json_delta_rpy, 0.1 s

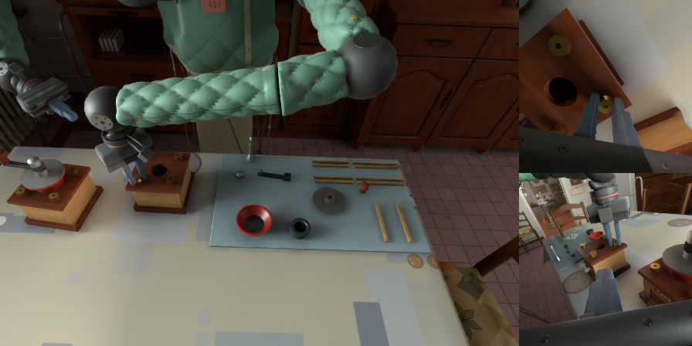R 324 -470 184, 70 68 -22, 70 -72 0, 0. L 516 -323 116, 0 0 -100, 43 -90 0, 18. Base. Camera 1078 -175 716, -63 19 -75, 26 97 3

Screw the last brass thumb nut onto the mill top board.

{"left": {"position": {"x": 0.1, "y": 0.0, "z": 0.0}, "rotation": {"roll": 0.1, "pitch": 0.4, "yaw": -11.8}, "grip": 0.13}}
